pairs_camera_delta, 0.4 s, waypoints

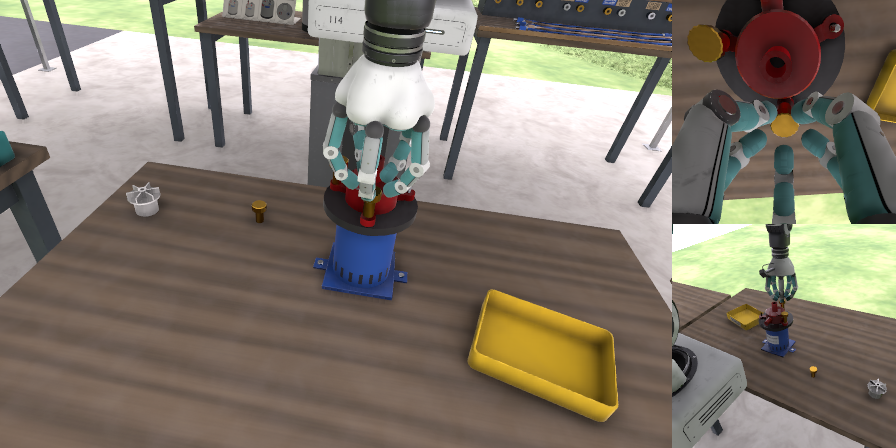R 46 -57 516, -6 75 66, 35 63 -69, 32, tips 0 -24 146, 22 -7 146, 14 19 147, -14 19 147, -23 -8 146. Base. Camera 475, 7 -79 -60

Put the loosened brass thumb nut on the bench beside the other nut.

position x=-1 y=+11 z=+8 rotation rx=-0.6 ry=+8.8 rz=+7.7 grip=-1 thumb thumb_x=+0 thumb_y=+0 thumb_z=+0 index index_x=+0 index_y=+0 index_z=+0 middle middle_x=+0 middle_y=-1 middle_z=+0 ring ring_x=+0 ring_y=+0 ring_z=+0 little little_x=+0 little_y=+0 little_z=+0 | base forward=+0 left=+0 turn_left=+0.0
